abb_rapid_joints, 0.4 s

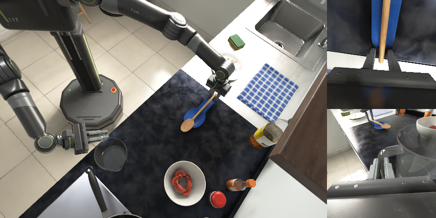R joints 67 -20 11 74 -68 79, 557 274 994, -23 91 -34, 97 24 1, 12. L joints 9 70 38 71 -72 88, 339 806 917, 9 10 -99, -71 -70 -14, 28. Torso joints 799. Camera 796 419 1779, -41 12 -91, 6 99 10
T_ROB_R: MoveAbsJ [66.7,-20.3,11.0,73.7,-68.2,79.3], vmax, fine, tool0;
T_ROB_R: g_MoveTo 12.0;
T_ROB_L: MoveAbsJ [8.8,69.8,38.1,70.7,-71.9,88.1], vmax, fine, tool0;
T_ROB_L: g_MoveTo 27.9;
Set_torso [799.3];

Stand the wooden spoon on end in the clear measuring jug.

T_ROB_R: MoveAbsJ [66.9,-20.2,10.6,73.9,-68.1,79.4], vmax, fine, tool0;
T_ROB_R: g_MoveTo 9.3;
T_ROB_L: MoveAbsJ [8.9,69.8,38.1,70.7,-72.0,88.2], vmax, fine, tool0;
T_ROB_L: g_MoveTo 0.0;
